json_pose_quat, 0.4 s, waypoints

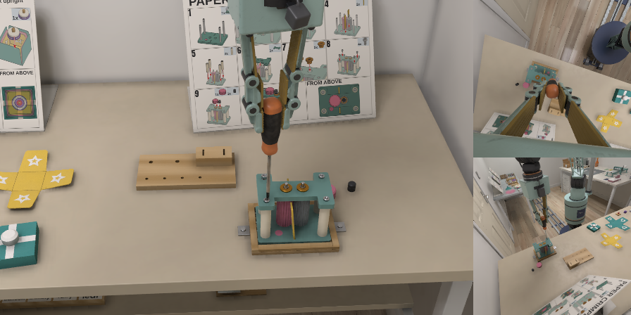R 499 -599 286, 0 0 -100, -18 98 0, 29. Base. Camera -322 -510 869, 77 -3 -63, -5 -100 0
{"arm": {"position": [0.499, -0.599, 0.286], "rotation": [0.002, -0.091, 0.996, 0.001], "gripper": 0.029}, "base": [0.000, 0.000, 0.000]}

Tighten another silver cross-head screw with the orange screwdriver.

{"arm": {"position": [0.496, -0.602, 0.278], "rotation": [-0.002, 0.261, 0.965, -0.001], "gripper": 0.020}}
